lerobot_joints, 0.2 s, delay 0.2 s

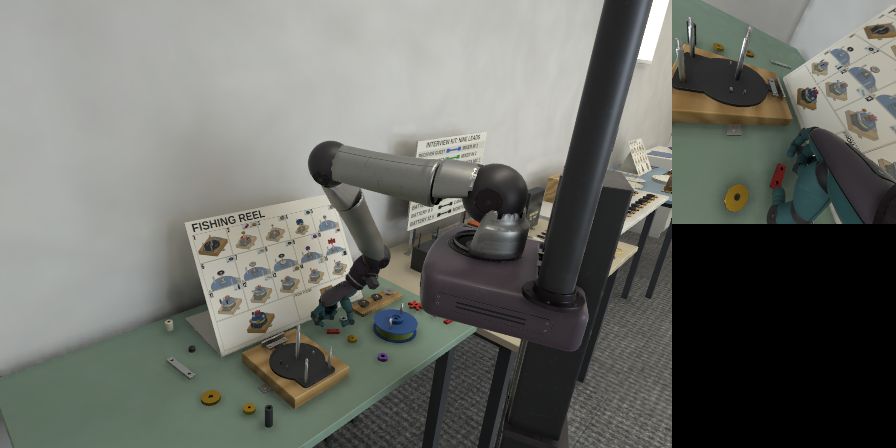R joints 5 90 -35 98 -58 -70 29, 425 -135 18, -5 9 -100, 86 51 0, 29, tips 16 17 107, 16 77 108, 6 43 75, -10 40 66, -21 39 60. Torso joints 939. Base. Camera 17 857 732, 36 -86 -35, -91 -41 6
{"j1.pos": 5.0, "j2.pos": 89.5, "j3.pos": -34.9, "j4.pos": 98.4, "j5.pos": -58.1, "j6.pos": -69.6, "j7.pos": 29.4, "grip.pos": 30, "thumb_x.pos": 16.0, "thumb_y.pos": 16.5, "thumb_z.pos": 107.0, "index_x.pos": 16.0, "index_y.pos": 77.0, "index_z.pos": 107.8, "middle_x.pos": 6.4, "middle_y.pos": 43.4, "middle_z.pos": 74.6, "ring_x.pos": -9.6, "ring_y.pos": 40.3, "ring_z.pos": 65.7, "little_x.pos": -21.2, "little_y.pos": 39.1, "little_z.pos": 59.8, "t1.pos": 939.1, "forward.pos": 0.0, "left.pos": 0.0, "turn_left.pos": 0.0}

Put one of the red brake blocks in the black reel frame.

{"j1.pos": 6.1, "j2.pos": 92.5, "j3.pos": -33.8, "j4.pos": 95.1, "j5.pos": -57.0, "j6.pos": -68.7, "j7.pos": 28.9, "grip.pos": 30, "thumb_x.pos": 15.9, "thumb_y.pos": 16.5, "thumb_z.pos": 107.0, "index_x.pos": 15.9, "index_y.pos": 77.1, "index_z.pos": 107.9, "middle_x.pos": 6.4, "middle_y.pos": 43.4, "middle_z.pos": 74.7, "ring_x.pos": -9.7, "ring_y.pos": 40.4, "ring_z.pos": 65.0, "little_x.pos": -21.1, "little_y.pos": 39.1, "little_z.pos": 59.1, "t1.pos": 939.1, "forward.pos": 0.0, "left.pos": 0.0, "turn_left.pos": 0.0}
